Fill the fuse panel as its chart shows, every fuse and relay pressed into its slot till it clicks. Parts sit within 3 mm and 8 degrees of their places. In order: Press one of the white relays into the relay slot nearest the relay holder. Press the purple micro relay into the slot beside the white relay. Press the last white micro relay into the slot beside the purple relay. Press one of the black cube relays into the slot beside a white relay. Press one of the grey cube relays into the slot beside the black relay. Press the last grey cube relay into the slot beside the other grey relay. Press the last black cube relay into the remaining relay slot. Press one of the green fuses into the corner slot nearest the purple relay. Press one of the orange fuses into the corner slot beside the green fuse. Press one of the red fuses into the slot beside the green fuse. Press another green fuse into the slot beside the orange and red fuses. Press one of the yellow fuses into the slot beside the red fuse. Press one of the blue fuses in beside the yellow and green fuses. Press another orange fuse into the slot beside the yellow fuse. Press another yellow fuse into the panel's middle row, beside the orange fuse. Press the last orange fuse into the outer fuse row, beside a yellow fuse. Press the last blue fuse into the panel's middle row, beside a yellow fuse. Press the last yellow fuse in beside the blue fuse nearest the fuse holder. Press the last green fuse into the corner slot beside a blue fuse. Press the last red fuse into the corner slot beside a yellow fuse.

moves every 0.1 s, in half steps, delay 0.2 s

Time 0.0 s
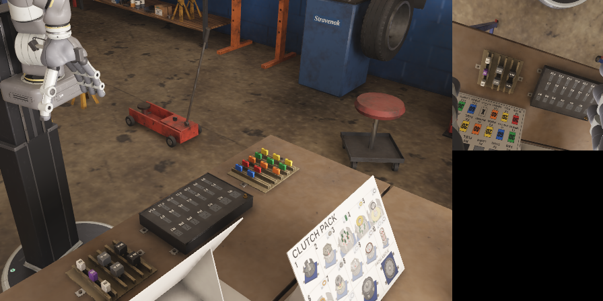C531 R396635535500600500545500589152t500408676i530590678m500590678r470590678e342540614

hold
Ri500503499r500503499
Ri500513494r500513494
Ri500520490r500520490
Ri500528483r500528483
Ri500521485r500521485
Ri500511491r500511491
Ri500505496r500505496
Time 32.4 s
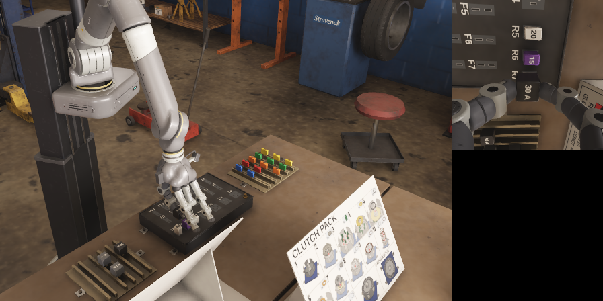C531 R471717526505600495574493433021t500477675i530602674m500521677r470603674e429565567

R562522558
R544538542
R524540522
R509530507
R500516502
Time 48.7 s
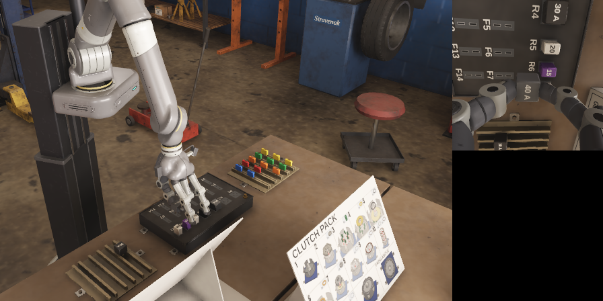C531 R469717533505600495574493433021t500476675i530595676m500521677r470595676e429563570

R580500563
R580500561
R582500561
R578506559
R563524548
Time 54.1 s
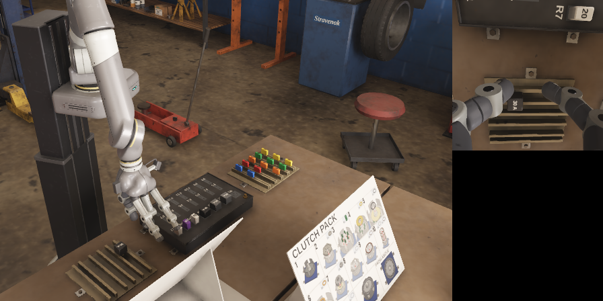C531 R435719510505600496574493433033t500471676i530624657m500527678r470622660e404566555

R472538479
R489530491
R498516500r500503497
R500506502
hold
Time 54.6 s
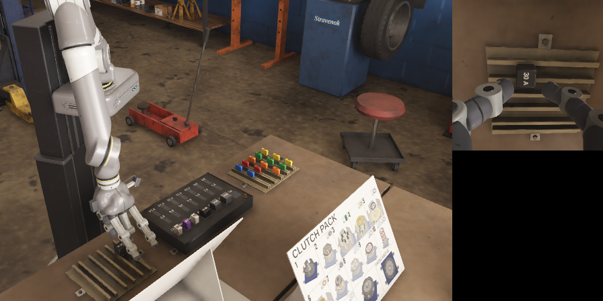C531 R425728503505600496574493433033t500471676i530624657m500527678r470621660e400572548

Rr500503497
R500500500
R500512500
R500524500r500503497
R500528500
R500528500t500504500m500495500r500506495
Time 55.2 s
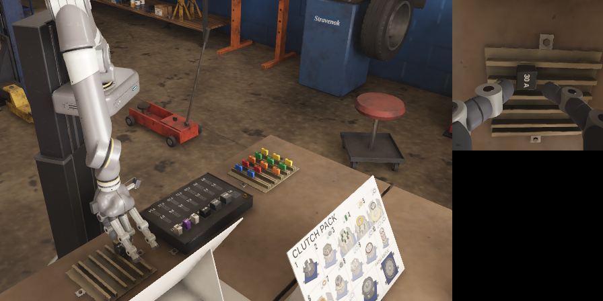C531 R425730503505600496574493433033t500471676i530624657m500527678r470619662e401574547

R500520500t500505500
R500512500m500495500
Rt500505500m500494500
Rt500505498i500499501m500491497r500500499
Rt500515494i500496504m500475489r500497503
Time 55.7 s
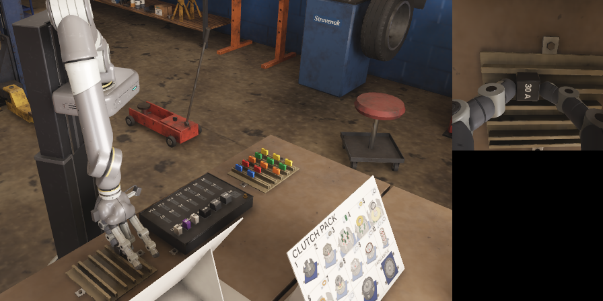C531 R425735503505600496574493433025t500475676i530624657m500523679r470624658e402577544

R502496502t500525489i500493506m500462480r500493506
R500478502t500527488i500492506m500460478r500492506
R502456502t500527488i500492506m500459479r500491507
R511430507i500492506r500492506
R524418518i500492505r500492505
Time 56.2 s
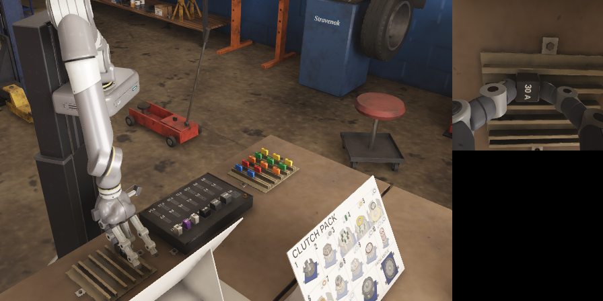C531 R425732503505600496574493433021t500477675i530617663m500521677r470615665e401574547

R550438539i500492505r500496503
R576468557i500492505r500497502
R586490562i500492505r500496502
R588498564i500492505r500499501
R587500566i500492504r500498501
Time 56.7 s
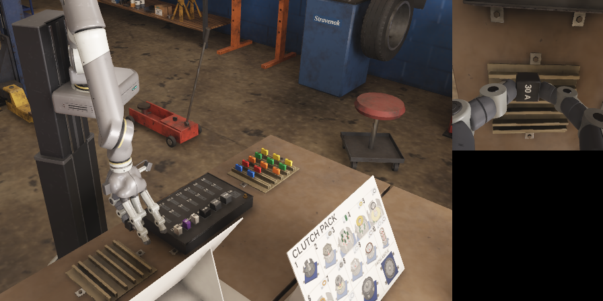C531 R438717513505600495574493433021t500477675i530605671m500521677r470607671e409563560

R587500568r500497501
R589500566r500499501
R586500564i500498501r500497501
R587500566
R589500566r500502498
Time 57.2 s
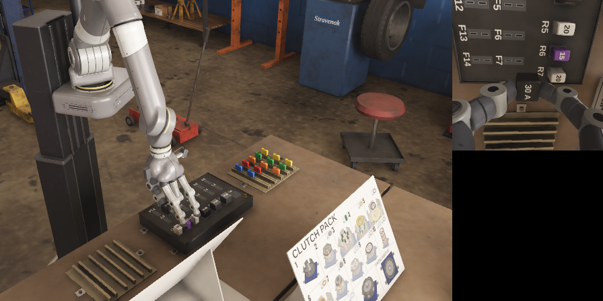C531 R462717531505600495574493433021t500477675i530596676m500521677r470605672e427562570

R588498564
R586498564
R587500566
R587500566e546514536
R589500566e543516534
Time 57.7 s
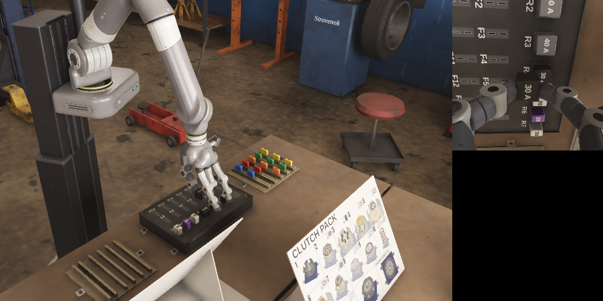C531 R487717549505600496574493433021t500477675i530595676m500521677r470601675e442564582

R584504564
R571520554
R552538539
R528540519
R509532505
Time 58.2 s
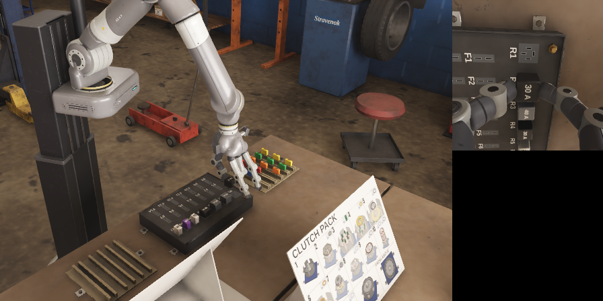C531 R509720566505600496574494433021t500477675i530595676m500521677r470601675e455571590

R500516500
hold
hold
R498504500
R498510500
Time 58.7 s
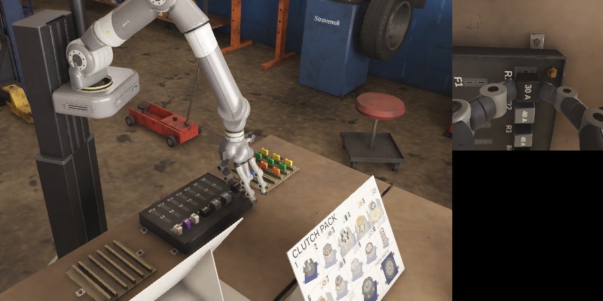C531 R511726567505600496574493433021t500477675i530595676m500521677r470601675e457574590

R498512500
R500512500
hold
R500504500
hold
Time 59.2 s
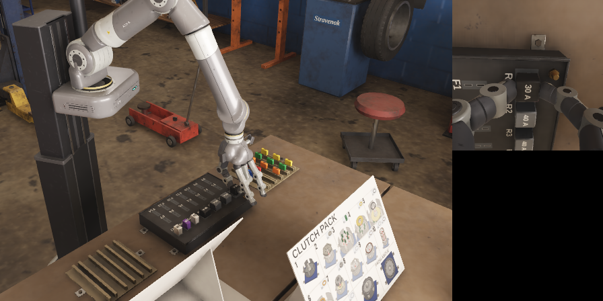C531 R511728567505600496574493433021t500477675i530595676m500521677r470601675e458575589

hold
R500510500
R500518500
R500522500
R500526500
hold
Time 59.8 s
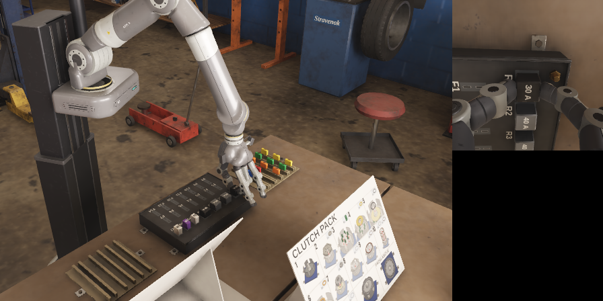C531 R511730567505600496574493433021t500477675i530595676m500521677r470601675e459577589

R500516500
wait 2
R500508500500500502500t500513495m500478491r500504498
R500500500t500501500m500499500r500501500
R500498500t500499500m500501500
R500498500t500498500m500502500
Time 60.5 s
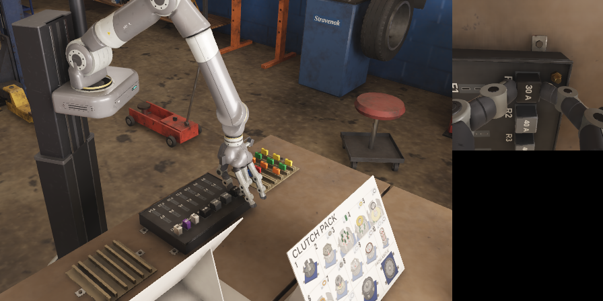C531 R511730567505600496574493433022t500477675i530595676m500522678r470602674e459577589

R500498500t500498500m500502500
R500494500t500498500i500502499m500502500r500503498
R500482500t500498500i500507497r500507496
R500470502500498500500t500503501i500530481m500496500r500523483
R503458510500484500500m500495500r500524482
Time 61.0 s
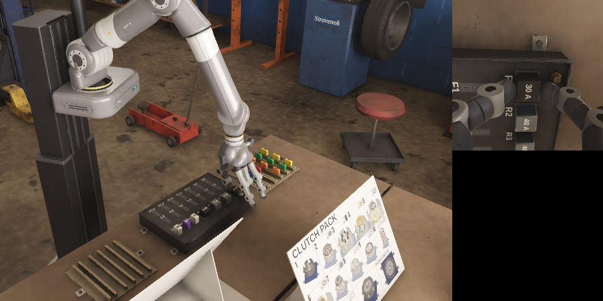C531 R511729567505600496574494433029t500474675i530596676m500525678r470600675e458575590

R508452519500470500500m500495500r500519485
R514466539500464500500t500505500m500495500
R519484556500464500500t500503499m500496499
R524496564500464500500t500512496i500496504m500483494r500501499
R524500566500464500500t500503499i500500501m500495499r500503497
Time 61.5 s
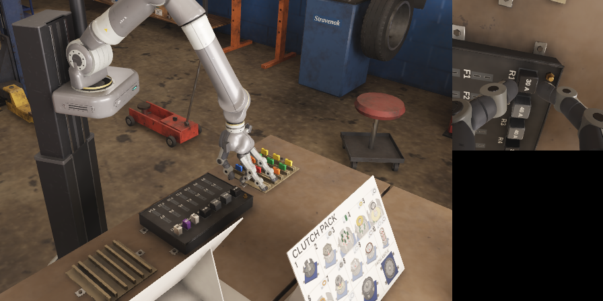C531 R513719574506600497587493452018t500478676i530624657m500519678r470621660e454569592

R522500566500464498500t500509497i500495504m500488495r500500499
R524500566500464498500t500497502i500502498m500507503r500505496
R524500566500464500500i500504496r500503497
R524500566500462500500i500503497r500503497
R524500564500462498500i500505496r500505496
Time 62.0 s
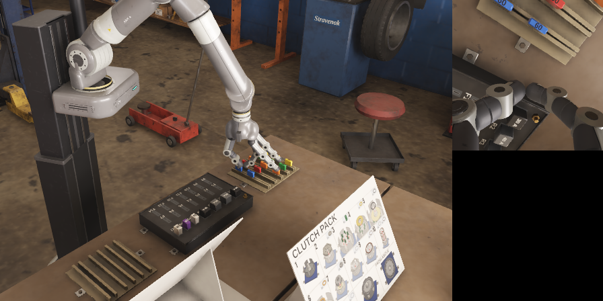C531 R520719592508600499599492485004t500484674i530619662m500511676r470620662e457570598

R524500564502464498500r500505496
R524500566502464498500i500505496r500508493
R524500566500464498500i500504496r500504496
R524500564500464498500i500502498
R522500566500464500500
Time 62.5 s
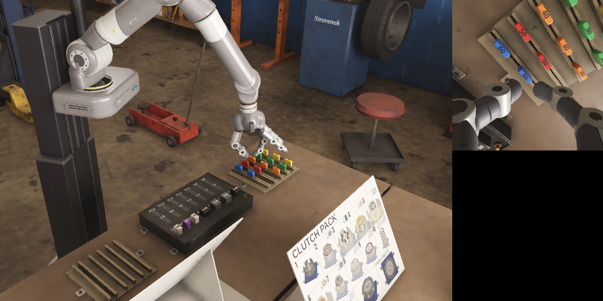C531 R527719611509600502597491521012t500481676i530623658m500517678r470624657e460572602

R522502564502464500500
R524506564502464498500
R524514558502464498500
R519524550502464498500
R513530535502464498500
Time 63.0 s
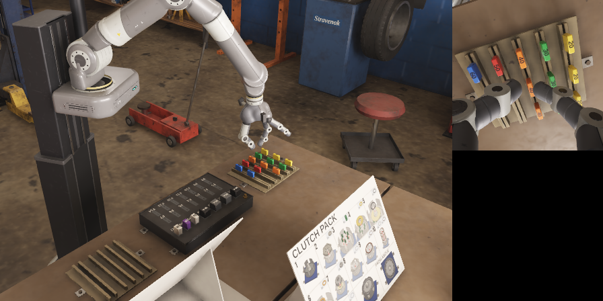C531 R533720629509599505584490554012t500481676i530625657m500517678r470625657e466578606

R508532519500468498500
R503526508500480500500
R500520502
hold
R498502500
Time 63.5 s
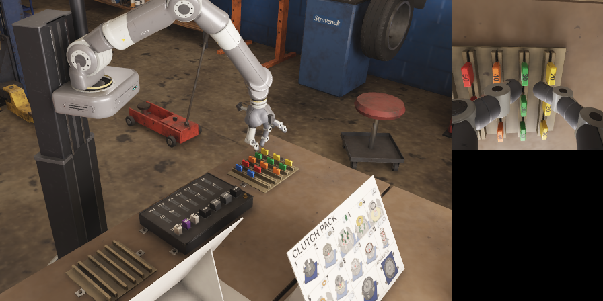C531 R536728636507599508567489574012t500481676i530625657m500517678r470625657e470585605

hold
hold
R500512500
R498526500
R498530500
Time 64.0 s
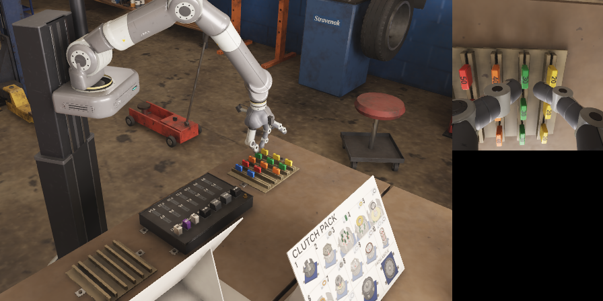C531 R536729636507599508567489574012t500481676i530625657m500517678r470625657e471586605

R502526500t500504500m500497500
R500520500t500505500m500496500
R500512500t500505500m500496500
Rt500505500m500496500
Rt500505498i500499501m500492497r500499501
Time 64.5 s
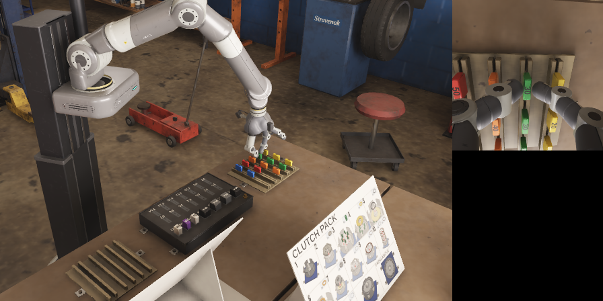C531 R535736636507599508567489574007t500484676i530625657m500514678r470625657e473590606

Rt500514493i500494505m500477488r500494505
R500496500t500524487i500493506m500463478r500493506
R500478500t500525486i500492506m500461476r500492506
R498456498t500525486i500492506m500461476r500492506
R491430489i500492506r500492506e468454479
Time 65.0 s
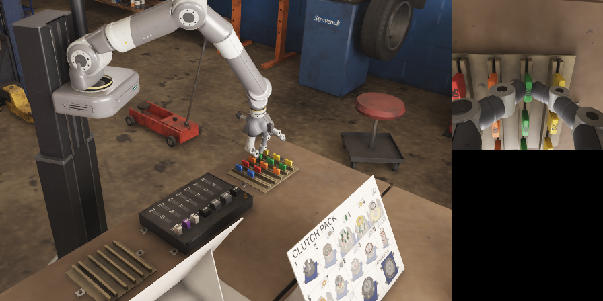C531 R536735636507599508567489574002t500487675i530619662m500512677r470619661e472589606

R482418478i500492505r500492505
R463436451i500492505r500492505
R445466427i500492505r500492505
R436488416i500492505r500492505
R434498414i500492505r500492505
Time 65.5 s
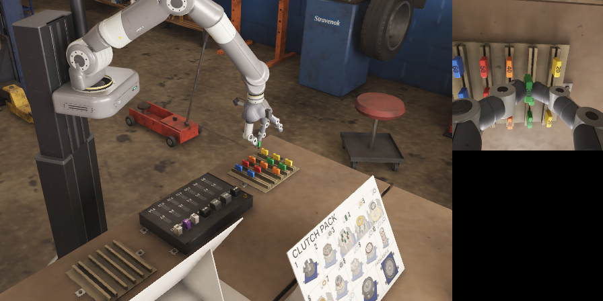C531 R530718628508599508567489574002t500487675i530607670m500512677r470607669e461575598

R434500414i500494503r500492504
R434500414
R434500414
R434500414i500498501r500498501
R434502414
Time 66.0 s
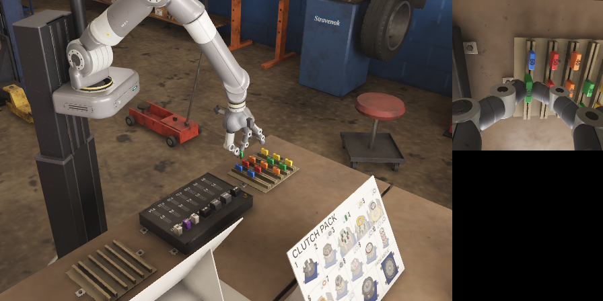C531 R511717604508599508567489574002t500487675i530597675m500512677r470596676e448568584

R434500416
R434500416
R434500414
R433500412
R434500414
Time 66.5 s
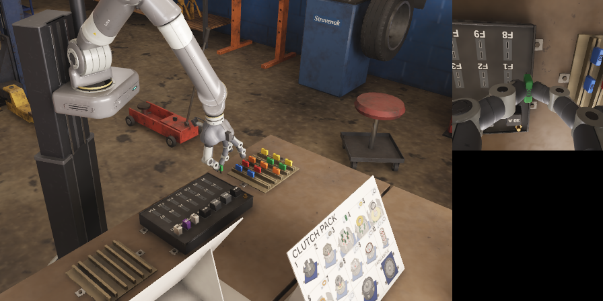C531 R493717580508599508567489574002t500487675i530596676m500512677r470595676e433565571

R434500414
R434500414
R434502416
R436502414
R436500414
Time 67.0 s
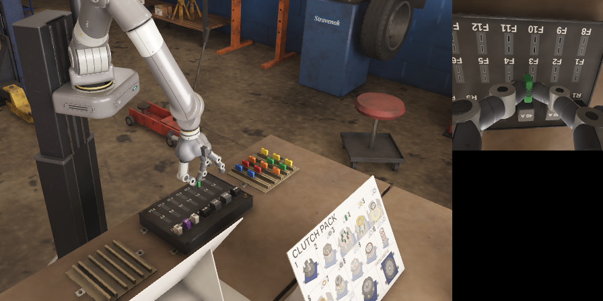C531 R474717556508599508567489574002t500487675i530596676m500512677r470595676e416565560

R436504418
R445522433
R461538447
R479540472
R493532491
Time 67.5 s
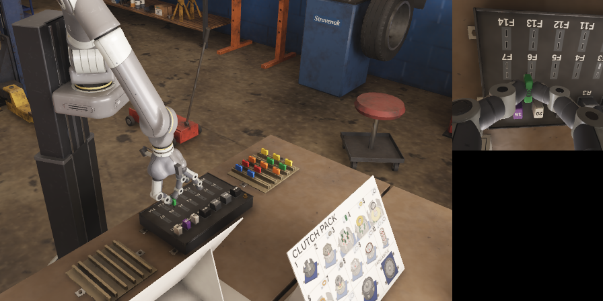C531 R457720535508599509567489574002t500487675i530596676m500512677r470595676e403570551

R500518500
hold
hold
hold
R498502502
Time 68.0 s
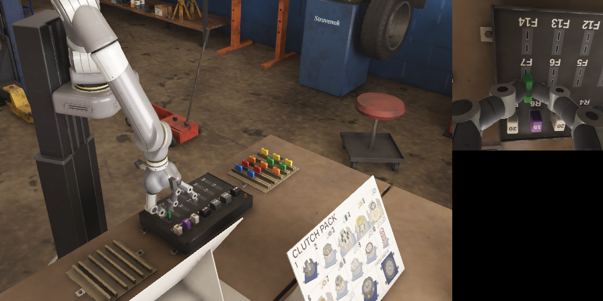C531 R456726532507599508567489574002t500487675i530596676m500512677r470595676e405573549

R498506502
R500510502
R500512502
hold
hold
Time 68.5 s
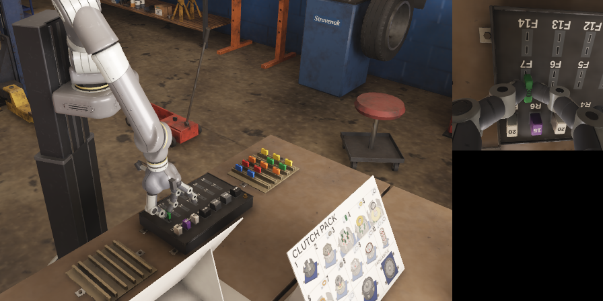C531 R456728533507599508567489574002t500487675i530596676m500513677r470595676e406574548

R500502500
hold
R500504500
R500510500
R500518500
R500522500
R500524500t500523488i500499500
